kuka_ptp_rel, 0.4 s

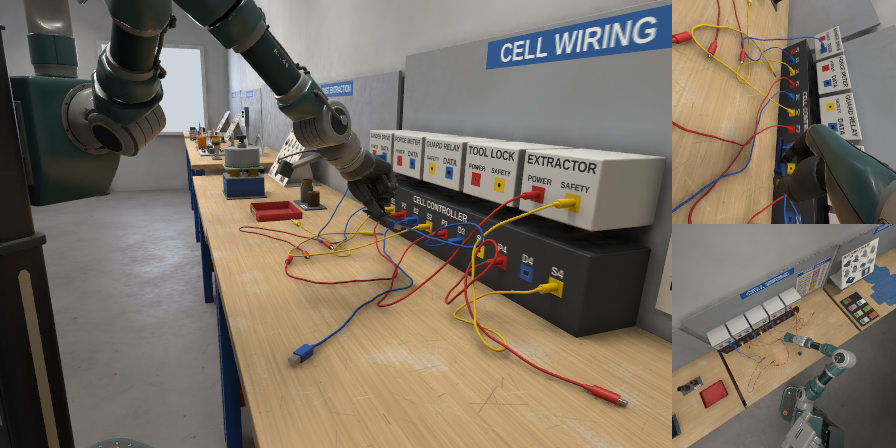R joints 33 141 -77 122 102 1 -31, 262 -582 141, 11 -52 -85, 98 20 1, 3, tips 14 34 124, 15 59 127, 7 45 62, -10 43 56, -22 42 51. Torso joints 614. Base. Camera -490 -848 339, 87 42 -25, 44 -90 1

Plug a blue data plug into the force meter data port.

PTP_REL {A1 13.61, A2 -9.58, A3 7.33, A4 -3.73, A5 5.01, A6 -20.21, A7 -8.95}
GRIP(0.0)
SET_base({forward -0.1, left 0.0, turn_left -0.04})
